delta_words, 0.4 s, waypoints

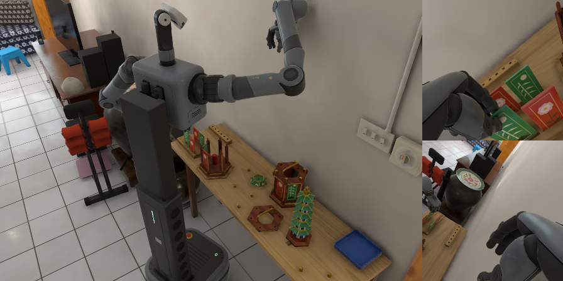R 271 595 1515, 1 100 0, -44 0 90, 38, tips 17 20 123, 26 74 125, 6 74 124, -13 40 67. L -209 1196 1745, 3 100 3, -85 4 -52, 0, tips 17 -39 124, 24 -55 125, 6 -54 125, -13 -41 57. Base. Camera 1345, -3 59 80, 100 4 0

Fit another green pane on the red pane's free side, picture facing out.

R right 0 open 1t500500500i500500500m500499500r500500500 L right 2 up 87 near 1 ccw 1t502485495i499508497m500509496r500500500 B500500500
